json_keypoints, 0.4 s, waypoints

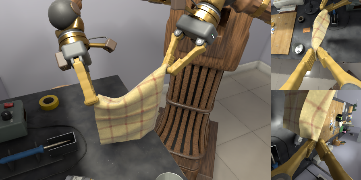R 699 -188 956, 51 56 -65, 62 27 73, 1. L 576 -46 1001, 60 -34 -72, -51 -86 -1, 2. Camera 997 23 1261, -74 -27 -62, -36 93 2
{"right": {"points": [637.4, -256.1, 1033.4, 692.3, -191.3, 948.0, 705.2, -185.6, 963.1]}, "left": {"points": [504.1, -4.8, 1087.3, 570.6, -55.4, 1000.6, 581.6, -36.8, 1000.8]}}

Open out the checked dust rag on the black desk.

{"right": {"points": [648.7, -233.0, 1043.3, 702.8, -192.9, 943.4, 713.9, -181.9, 955.9]}, "left": {"points": [515.4, 8.6, 1062.3, 571.2, -53.2, 975.3, 584.4, -38.2, 975.4]}}
